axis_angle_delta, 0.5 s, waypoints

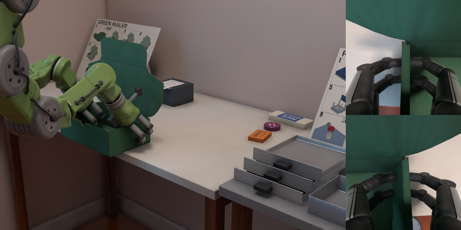R 545 -59 808, 55 -4 -83, -3 -100 3, 20, tips 18 -21 131, 18 15 131, -18 15 131, -18 -27 131. L 550 188 796, 54 5 -84, 0 -100 -7, 5, tips 20 15 129, 18 -6 128, -18 -5 128, -18 16 126. Base. Camera -405 -1137 1373, 67 66 -33, 70 -71 -1

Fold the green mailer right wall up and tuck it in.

right position: 0.2 -0.2 -0.4; rotation: -0.77 0.50 -0.41 0.8; gripper: 0.0; thumb: 0.0 2.2 -1.2; index: 0.0 -2.9 -2.1; middle: 0.0 -2.9 -2.1; ring: 0.0 3.3 -1.7
left position: -0.2 0.0 -1.3; rotation: 0.37 -0.92 -0.15 0.8; gripper: 0.0; thumb: -0.1 -1.7 -1.2; index: 0.0 2.3 -1.9; middle: 0.0 2.2 -1.9; ring: 0.0 -1.8 -1.2
base: 0.0 0.0 0.0
